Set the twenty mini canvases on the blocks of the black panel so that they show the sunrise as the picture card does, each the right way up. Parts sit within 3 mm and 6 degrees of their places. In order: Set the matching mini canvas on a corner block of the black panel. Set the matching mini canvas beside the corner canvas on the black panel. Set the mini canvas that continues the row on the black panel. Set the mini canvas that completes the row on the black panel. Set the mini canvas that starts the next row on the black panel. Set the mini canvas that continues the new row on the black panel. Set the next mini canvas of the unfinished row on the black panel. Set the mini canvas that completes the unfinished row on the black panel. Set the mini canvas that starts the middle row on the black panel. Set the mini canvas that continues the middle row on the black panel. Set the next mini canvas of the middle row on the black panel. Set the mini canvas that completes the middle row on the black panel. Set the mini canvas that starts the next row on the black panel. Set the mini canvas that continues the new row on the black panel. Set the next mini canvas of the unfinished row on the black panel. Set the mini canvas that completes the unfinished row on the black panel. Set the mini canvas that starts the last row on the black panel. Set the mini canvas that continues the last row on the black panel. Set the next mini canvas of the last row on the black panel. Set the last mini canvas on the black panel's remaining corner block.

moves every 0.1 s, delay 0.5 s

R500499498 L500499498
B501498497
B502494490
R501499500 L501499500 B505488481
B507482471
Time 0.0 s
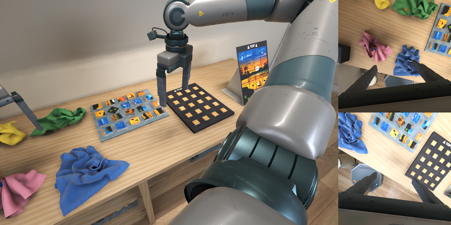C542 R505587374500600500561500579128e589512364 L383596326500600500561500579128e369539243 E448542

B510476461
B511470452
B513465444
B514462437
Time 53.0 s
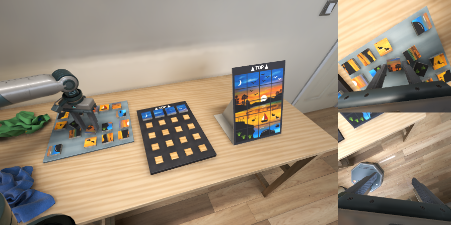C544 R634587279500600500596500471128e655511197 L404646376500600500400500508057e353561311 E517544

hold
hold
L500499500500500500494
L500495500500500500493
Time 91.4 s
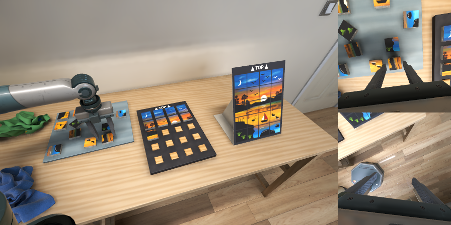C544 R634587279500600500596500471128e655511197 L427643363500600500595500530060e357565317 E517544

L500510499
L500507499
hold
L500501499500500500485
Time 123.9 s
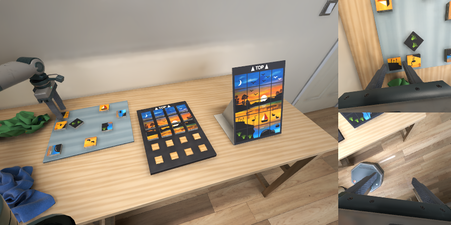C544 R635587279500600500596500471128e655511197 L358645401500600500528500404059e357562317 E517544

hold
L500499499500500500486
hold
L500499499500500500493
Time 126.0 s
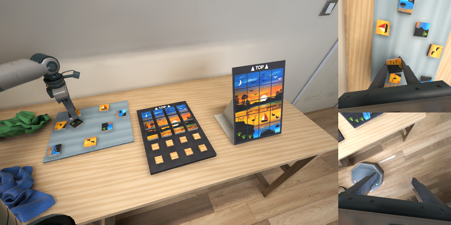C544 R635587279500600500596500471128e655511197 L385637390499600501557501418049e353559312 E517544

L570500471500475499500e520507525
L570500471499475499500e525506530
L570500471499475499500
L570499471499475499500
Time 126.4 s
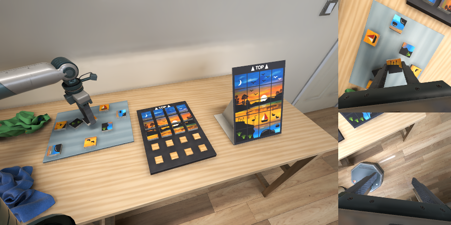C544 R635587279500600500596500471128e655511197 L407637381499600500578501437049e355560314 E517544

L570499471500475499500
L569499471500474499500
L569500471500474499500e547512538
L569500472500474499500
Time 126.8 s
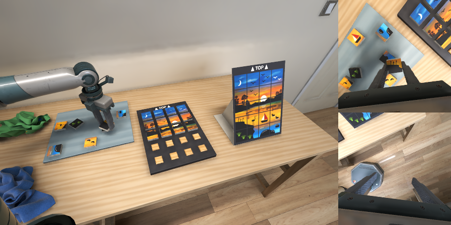C544 R634587279500600500596500471128e655511197 L430638373499600500592501462049e361563322 E517544

L568503473500476500500
L564506474500477500500
L556509476500480499500
L544510481500483499500
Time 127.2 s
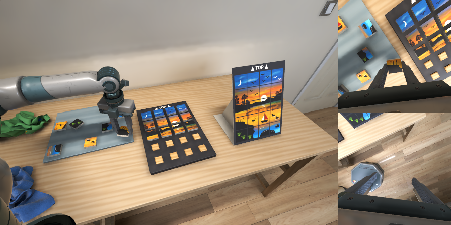C544 R634587279500600500596500471128e655511197 L452637364500600500599500489049e371566333 E517544

L530508486500488499500
L516504492
hold
hold
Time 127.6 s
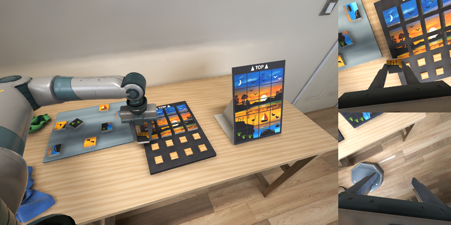C544 R634587279500600500596500471128e654511197 L474638355499600500599501516049e388570345 E517544

L500500499
hold
hold
hold
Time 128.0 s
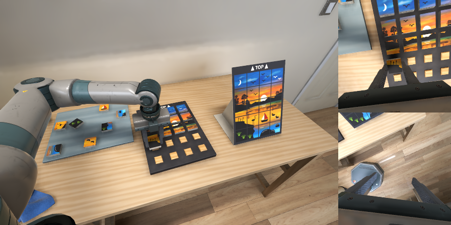C544 R634587279500600500596500471128e654511197 L484641351500600500596500529049e399575350 E517544

hold
L498500500
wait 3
L499505500
L499511500
L499514500
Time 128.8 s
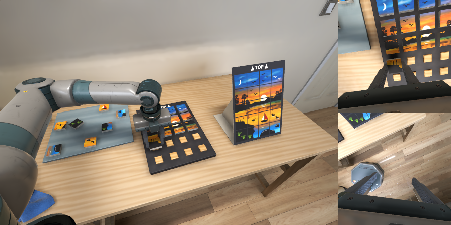C544 R634587279500600500596500471128e654511197 L484641351500600500596500529049e399575350 E517544

L500513500
L500510500
L500507499
L499504499e500499500
L499503499500500500510
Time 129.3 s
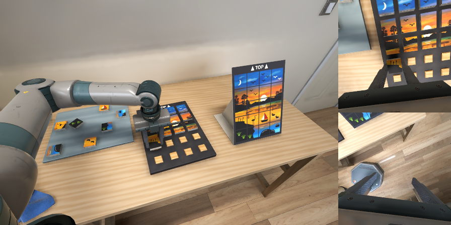C544 R634587279500600500596500471128e654511197 L484643351500600500596500529049e399576349 E517544

L499501500500500500504
hold
hold
L499498499
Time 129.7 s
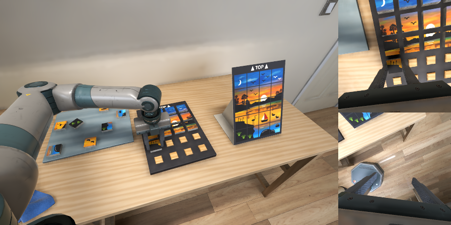C544 R634587279500600500596500471128e654511197 L484647351500600500596500529049e399578349 E517544

L499492499
L498486499
L493480501500498500500
L485477503500495500500
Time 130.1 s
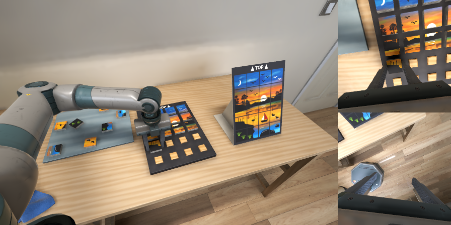C544 R634587279500600500596500471128e654511197 L484648352500600500596500529053e399578349 E517544

L471478507500489500500
L457480511500484500507
L443487514500480500500
L434492516500476500500
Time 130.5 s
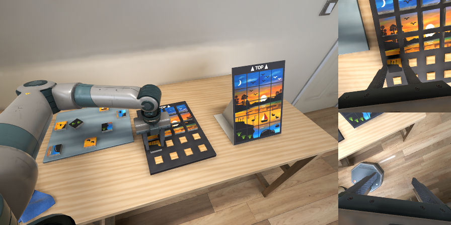C544 R634587279500600500596500471128e655511197 L484645351500600500596500529053e399577349 E517544

L428497517500474500500
L427498518500473500500e445485458
L426499518500474500500e450484457
L426499518500474500500
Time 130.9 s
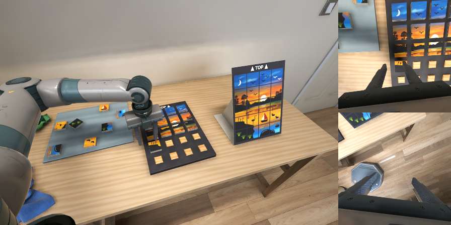C544 R634587279499600500596500471128e654512197 L474639354500600500591500540060e392573346 E517544

L426499518500473500500
L426499518500473500500
L426499518500473501500
L426499519501473501500
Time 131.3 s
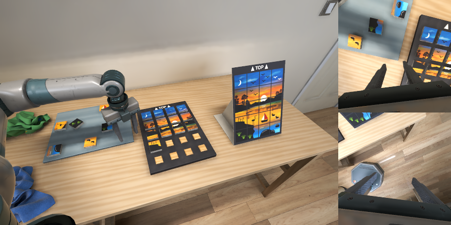C544 R634587279500600500596500471128e655512197 L452637360500600500577500564060e374569334 E517544

L426499519501473501500
L426499518501474501500
L426499518500474500500
L426499518500474500500
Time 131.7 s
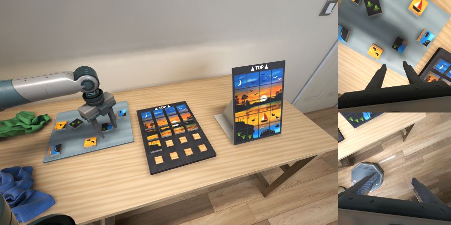C544 R634587279500600500596500471128e655512197 L429638366501600499554500584060e359564320 E517544

L426501518500473500500
L427503518501473501500
L431507517501475501500
L437512515501477501500
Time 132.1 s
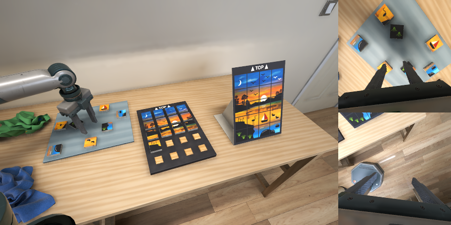C544 R634587279500600500596500471128e655511197 L405637372500600500527500596060e351560309 E517544

L448514512501481501500
L461513509501486501500
L476509505500491501500
hold
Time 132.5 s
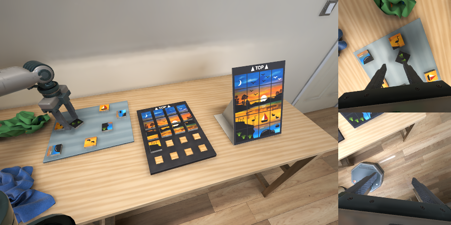C544 R635587279500600500596500471128e655511197 L382638378501600499497501600060e348558302 E517544

L496501501
hold
hold
hold
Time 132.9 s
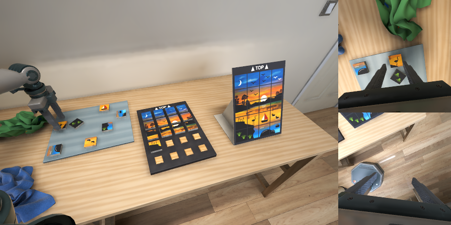C544 R635587279500600500596500471128e655511197 L365643382501600500477501597060e347558301 E517544

hold
hold
L502498499
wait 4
L500505498
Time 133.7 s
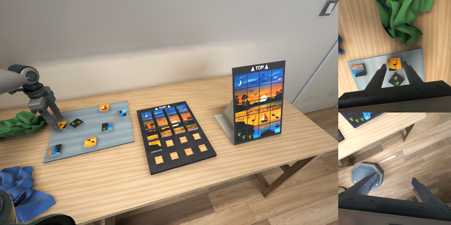C544 R635587279500600500596500471128e655511197 L363644383500600500475501597060e347559301 E517544

L501511498
L501515498
L500514498
L500510499
L500506499
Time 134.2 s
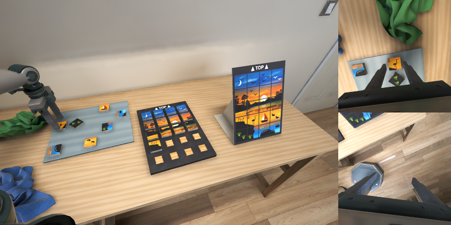C544 R635587279500600500596500471128e655511197 L364643383500600499475501597060e347559301 E517544

hold
L500501499
hold
L500499499501500500485
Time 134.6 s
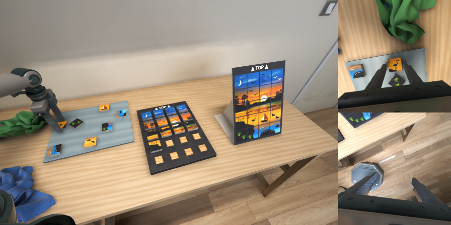C544 R635587279500600500596500471128e655511197 L364648382500600499475501597060e348560302 E517544

hold
hold
L500499499500500500494
L500495499
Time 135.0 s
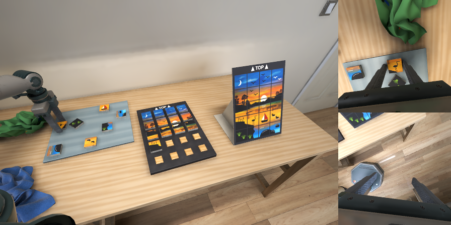C544 R635587279500600500596500471128e655511197 L364649382500600499475501597060e348560302 E517544

L500489499
L503481499500501500500
L508475498500503500500
L519473495500507500500
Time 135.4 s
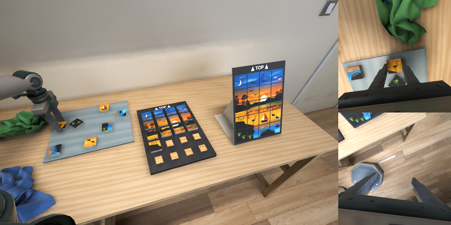C544 R635587279500600500596500471128e655511197 L364649382500600500475500597049e348560302 E517544

L534474493500511500500
L549479489500516500500
L562486487500520500500e504499510
L570492485500522500500e507501515
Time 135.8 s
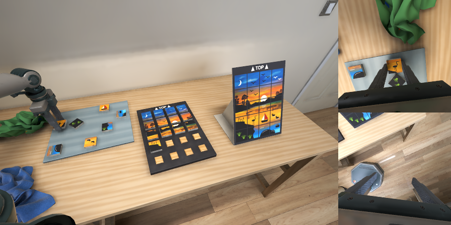C544 R635587279500600500596500471128e655511197 L364646382500600500475500597049e348559301 E517544

L574496484499524500500
L575498484499524499500
L575498484499524499500
L576499484500524499500
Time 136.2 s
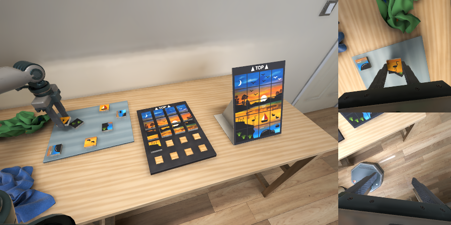C544 R635587279500600500596500471128e655511197 L375639380500600500488500599049e347558301 E517544

L576499483500525499500
L576499484500525500500
L575499484500525500500e531512540
L575499484499524500500e536511543
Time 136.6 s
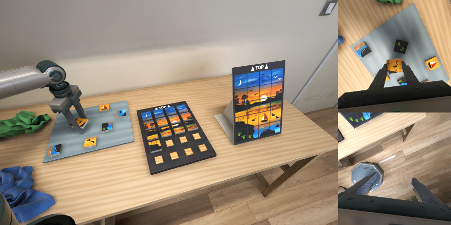C544 R635587279500600500596500471128e655511197 L399637376500600500514500599049e350559306 E517544

L575499484500524499500
L575499484500524499500
L576500483500525499500
L575499484500525500500
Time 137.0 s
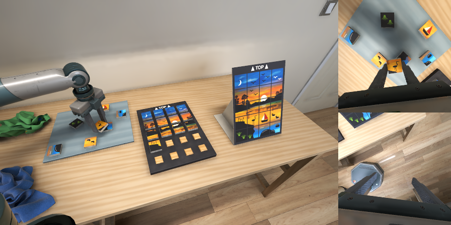C544 R635587279500600500596500471128e655511197 L423637371500600500540500591049e356563316 E517544

L575499484500524500500e559510543
L575499484500524500500
L575500484500524499500
L573503484500524499500
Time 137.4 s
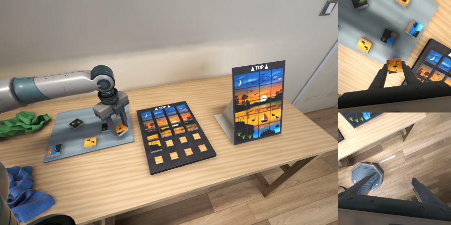C544 R634587279500600500596500471128e655511197 L447637366500600500563500577049e368567329 E517544

L569507485500523499500
L560509487500520499500
L548509489500516499500e549506516
L533507493500511499500e534504510
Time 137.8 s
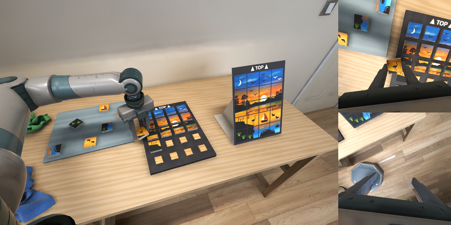C544 R634587279500600500596500471128e655511197 L472637361499600500582500557049e386571343 E517544

L518504496
hold
hold
hold
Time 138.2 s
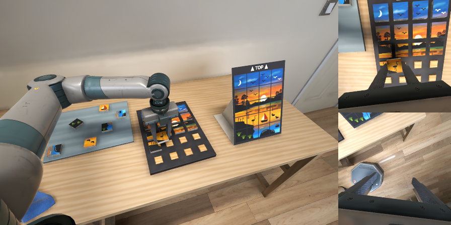C544 R634587279500600500596500471128e654511197 L493640357500600500594500535049e406574353 E517544

hold
hold
hold
L498499499
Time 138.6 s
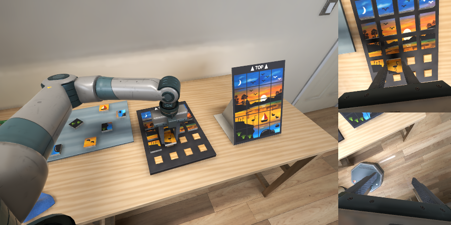C544 R634587279500600500596500471128e654511197 L500641356500600500596500529049e414575355 E517544

hold
hold
L498500500
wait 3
L499505499
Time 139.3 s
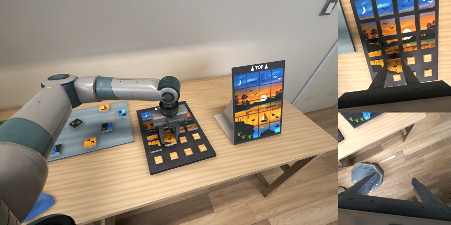C544 R634587279500600500596500471128e654511197 L500641356500600500596500528049e414575355 E517544

L499511499
L499514499
L499513499
L499510500
L499508500
hold
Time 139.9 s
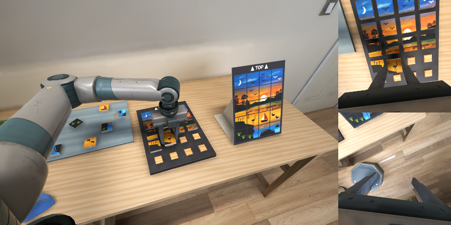C544 R634587279500600500596500471128e654511197 L499642356500600500596500529049e414575355 E517544

L499503499500500501510
L499501499500500501505
hold
hold
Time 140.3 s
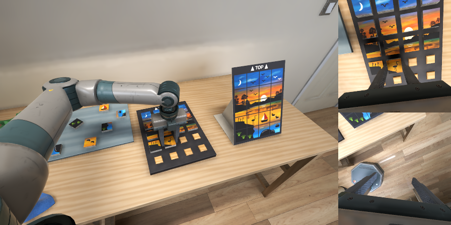C544 R634587279500600500596500471128e654511197 L499646356500600499596500528049e414578355 E517544

L499498500
L499493500
L498486500
L494480503
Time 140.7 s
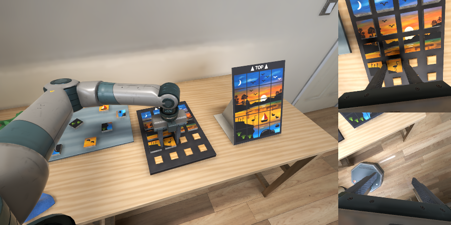C544 R634587279500600500596500471128e654511197 L499647356500600499596500528056e415579355 E517544

L488477507
L476478515
L463480522500500500506
L452486530
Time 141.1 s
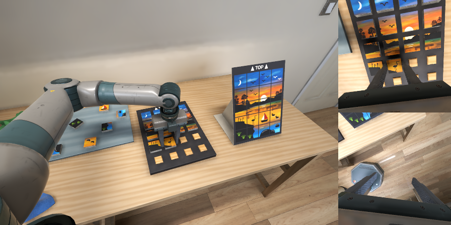C544 R634587279500600500596500471128e654511197 L499647356500600499596501528054e415579355 E517544

L444492535500501500500e454486484
L439496538
L438498540
L437499540500501500500
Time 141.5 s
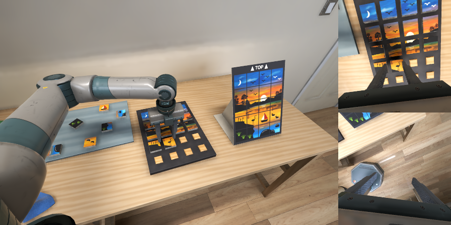C544 R634587279500600500596500471128e654511197 L495640359500600500596501528055e412575355 E517544

L437499540
L437499540501502500500
L437499540
L437499539e476493484
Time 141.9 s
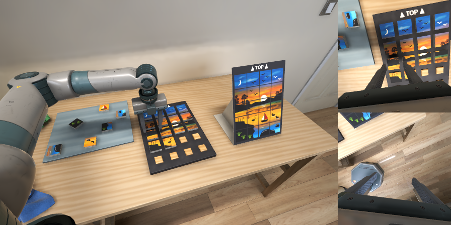C544 R634587279500600500596500471128e654511197 L478637370500600499596500528060e398570350 E517544

L437499539e479491486
L437499539501501500500
L438500540
L438501540
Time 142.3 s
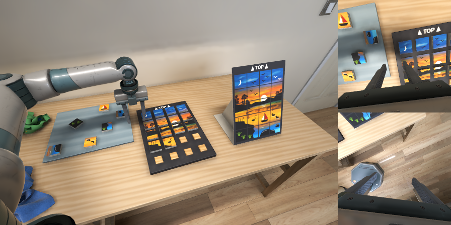C544 R634587279500600500596500471128e655511197 L458637383500600499596500526060e385568343 E517544

L439503539501501501500
L441508537
L446512534501501501500
L456514528
